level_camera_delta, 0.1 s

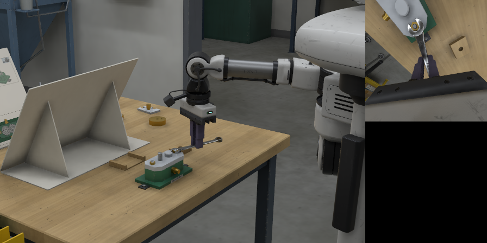R 42 616 1595, -1 100 1, -55 -2 84, 12. Base. Camera 683, 0 33 94, 100 0 0

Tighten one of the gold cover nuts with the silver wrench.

R507501487498522500488 B500500500
